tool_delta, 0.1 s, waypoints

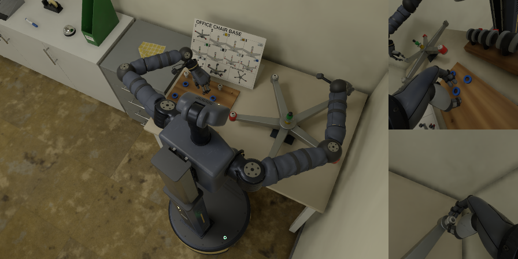R 565 1398 888, 0 100 0, 71 0 70, 20, tips 15 30 124, 23 63 125, 6 65 125, -11 43 56, -22 42 51. L -114 1429 996, 0 100 0, -70 0 72, 35, tips 15 -22 124, 24 -72 125, 6 -72 126, -10 -40 66, -21 -40 59. Base. Camera 2300, -9 88 46, 99 11 0

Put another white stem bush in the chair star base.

R500500511499500499485t500511497i499495499m500493498r500500500l501499500 L500500500500501501501t499500500i500500500m500500500r500500500l500500499 B500500500
